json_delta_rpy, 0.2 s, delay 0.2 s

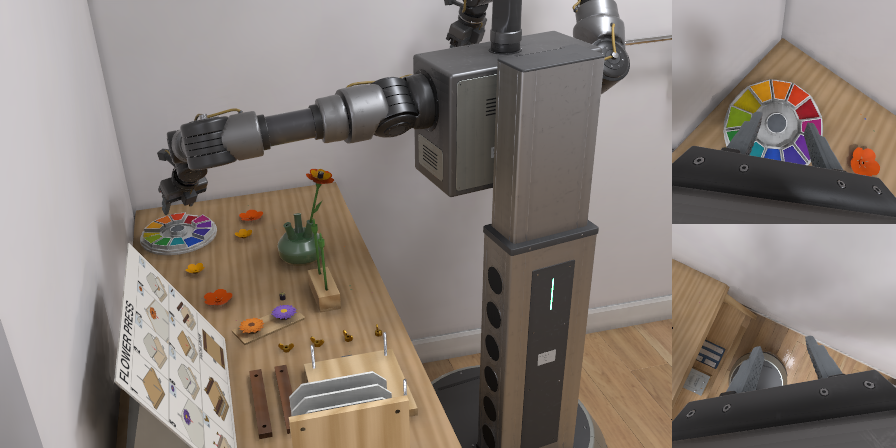R 467 -108 364, 37 10 -92, 48 -87 10, 59. L 494 686 98, 59 17 -79, 27 -96 0, 59. Base. Camera -1322 848 962, 84 -27 -47, -34 -94 -6

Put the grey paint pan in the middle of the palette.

{"left": {"position": {"x": -22.9, "y": -23.4, "z": 15.0}}}
